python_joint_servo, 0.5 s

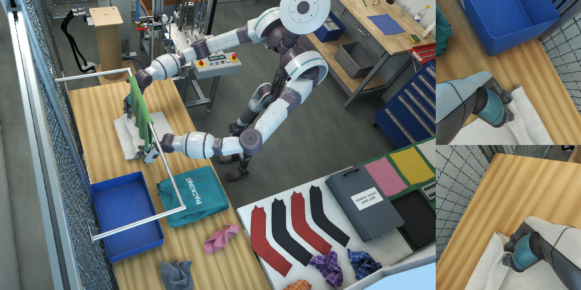R joints 54 25 -46 60 56 -55 108, 892 -149 66, 32 81 -49, 33 -58 -75, 0, tips 21 46 154, 31 63 155, 7 61 155. L joints 71 30 -86 61 75 -38 124, 890 112 58, 33 -81 -49, -32 -58 75, 0, tips 20 -45 154, 30 -64 155, 5 -62 154. Torso joints 569. Base. Camera 1120 1073 1669, -36 -44 -82, -91 38 19
right.servo_j([0.937, 0.445, -0.810, 1.055, 0.972, -0.960, 1.886])
right.gripper.move(0.000)
right.move_thumb(0.021, 0.046, 0.154)
right.move_index(0.031, 0.063, 0.155)
right.move_middle(0.007, 0.061, 0.155)
left.servo_j([1.236, 0.520, -1.508, 1.063, 1.302, -0.667, 2.167])
left.gripper.move(0.000)
left.move_thumb(0.020, -0.045, 0.154)
left.move_index(0.030, -0.064, 0.155)
left.move_middle(0.005, -0.062, 0.154)
torso.move(0.569)
base.move(0.000, 0.000, 0.000)

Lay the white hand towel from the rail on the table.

right.servo_j([0.912, 0.470, -0.811, 1.111, 0.994, -1.048, 1.925])
right.move_thumb(0.026, 0.081, 0.138)
right.move_index(0.028, 0.039, 0.143)
right.move_middle(0.007, 0.050, 0.148)
left.servo_j([1.238, 0.547, -1.530, 1.118, 1.351, -0.727, 2.185])
left.move_thumb(0.026, -0.081, 0.138)
left.move_index(0.028, -0.039, 0.143)
left.move_middle(0.007, -0.052, 0.148)
